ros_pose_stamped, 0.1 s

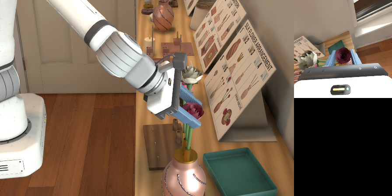R 546 -361 1100, 71 6 -70, -24 -91 -33, 45. Base. Camera 327 -1159 1613, 12 86 -50, 99 -14 0
pose: {position: {x: 0.5462, y: -0.3608, z: 1.0998}, orientation: {x: -0.904, y: 0.180, z: -0.373, w: 0.110}}
gripper: {position: 0.0450}
base: {forward: 0.0000, left: 0.0000, turn_left: 0.000}

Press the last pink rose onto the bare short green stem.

pose: {position: {x: 0.5475, y: -0.3589, z: 1.0981}, orientation: {x: -0.904, y: 0.180, z: -0.373, w: 0.110}}
gripper: {position: 0.0333}
base: {forward: -0.0001, left: 0.0000, turn_left: 0.000}
